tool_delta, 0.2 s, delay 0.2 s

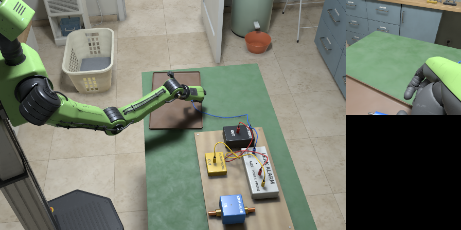R 52 1283 1352, -7 88 46, 99 0 15, 11, tips 18 29 106, 18 65 108, 7 44 75, -10 40 66. Base. Camera 1336, -2 72 70, 100 3 0

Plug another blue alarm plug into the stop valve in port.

R505498528500502499501t500500500i500500500m500500500r500500500 B500500500
